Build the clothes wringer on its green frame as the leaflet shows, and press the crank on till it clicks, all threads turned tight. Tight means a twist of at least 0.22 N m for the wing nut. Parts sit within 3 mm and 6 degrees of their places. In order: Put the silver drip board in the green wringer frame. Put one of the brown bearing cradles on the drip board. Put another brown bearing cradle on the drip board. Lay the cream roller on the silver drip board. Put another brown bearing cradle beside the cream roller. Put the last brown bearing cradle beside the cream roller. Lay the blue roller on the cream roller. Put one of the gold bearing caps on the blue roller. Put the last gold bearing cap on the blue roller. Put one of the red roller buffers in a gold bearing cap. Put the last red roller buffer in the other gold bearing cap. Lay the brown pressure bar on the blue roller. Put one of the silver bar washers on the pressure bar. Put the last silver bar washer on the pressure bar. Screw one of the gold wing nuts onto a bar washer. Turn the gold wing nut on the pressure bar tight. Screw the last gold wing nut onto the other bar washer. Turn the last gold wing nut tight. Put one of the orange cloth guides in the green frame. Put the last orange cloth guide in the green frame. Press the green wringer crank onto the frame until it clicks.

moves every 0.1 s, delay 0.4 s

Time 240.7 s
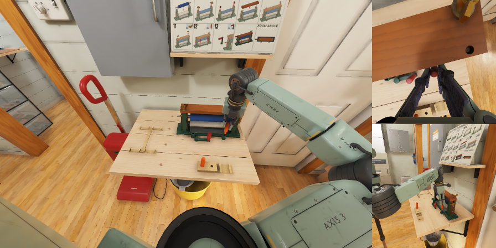C543 R557606362506598517594500466016e595562273 E521543

hold
R500502499500500501500
R500505499499500502500
R500507499499500502500
R500507500
R500508500
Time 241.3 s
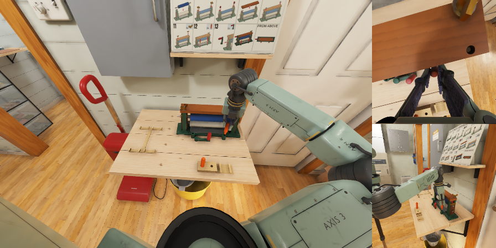C543 R557607362506598517594500466016e595562273 E521543

R500508500
R500508500
R500507500
R500505500
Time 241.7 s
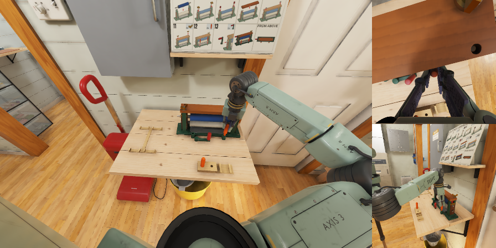C543 R557609361504599516594501466016e596564272 E521543

R500503500
hold
hold
hold
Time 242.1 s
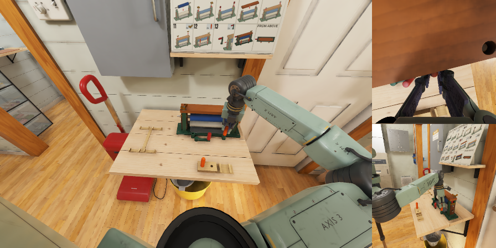C543 R557613361504599516594501466016e596565272 E521543

R500500500500500500510
R500500500500500500509
hold
hold
hold
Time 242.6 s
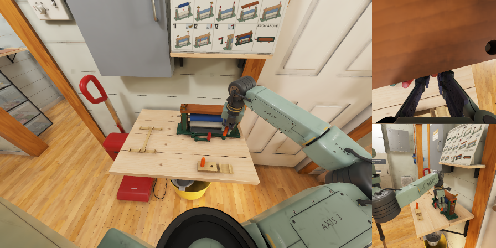C543 R557613361504599516594501466016e596566272 E521543

hold
R500492498
R499483496500499500505
R498477494500496499500
R497478489499490499500
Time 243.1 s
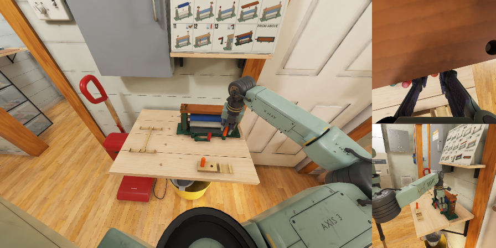C543 R557613361504599516594501466025e596566272 E521543

R493484476498480499500
R488491461497471498500
R482500453498466498500e509512472
R476507450498463499500e509520473
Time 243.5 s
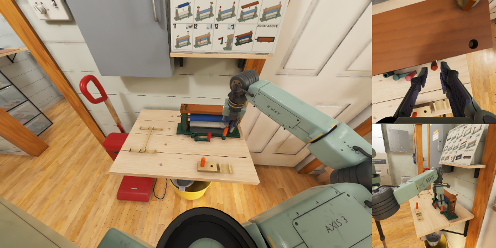C543 R557606359504599516595501470030e596563271 E521543

R468509451499464501500
R460507453500465502500
R457503460500471503500
R458502467500478503500
